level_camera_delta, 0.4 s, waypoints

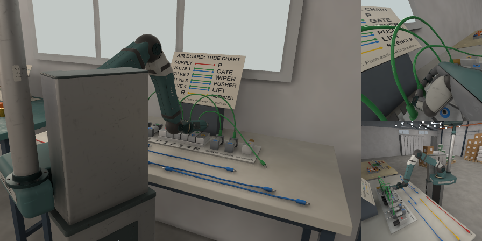R 102 428 1311, 3 44 90, 99 -11 2, 2, tips 20 35 106, 18 58 108, 7 45 63. Base. Camera 502, 1 29 96, 100 -4 0

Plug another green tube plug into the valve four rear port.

R498506496500500500498t499507497i501493496m500500500 B500500500
